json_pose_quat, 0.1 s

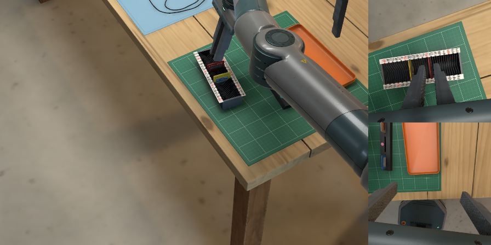R 657 10 232, 0 0 -100, 0 -100 0, 128. L 820 324 88, -1 26 -97, 100 0 -1, 16. Camera -259 767 1275, 59 -19 -79, -33 -94 -3
{"right": {"position": [0.657, 0.010, 0.232], "rotation": [0.001, 1.000, 0.000, -0.001], "gripper": 0.128}, "left": {"position": [0.820, 0.324, 0.088], "rotation": [0.095, -0.700, -0.702, -0.091], "gripper": 0.016}}

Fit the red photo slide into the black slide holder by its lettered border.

{"right": {"rotation": [0.001, 1.000, 0.000, 0.000]}, "left": {"position": [0.820, 0.324, 0.068], "rotation": [0.094, -0.700, -0.702, -0.094]}}
